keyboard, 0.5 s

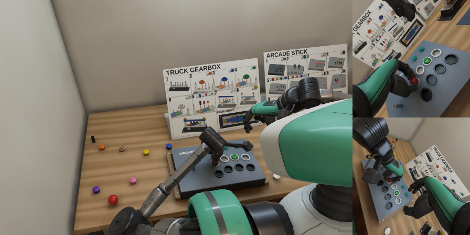R 253 584 635, 0 100 1, -74 -1 67, 45, tips 15 17 124, 24 76 126, 6 77 125, -10 40 66, -21 39 60. L 125 717 637, -1 100 0, -17 0 -98, 17, tips 15 -32 124, 23 -64 125, 6 -64 125, -10 -43 56, -22 -42 51. Base. Camera 789, -1 63 78, 100 2 0

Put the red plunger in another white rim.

L> f4 x15 thumb -1 -2 -1 index 1 2 -1 middle 0 1 0
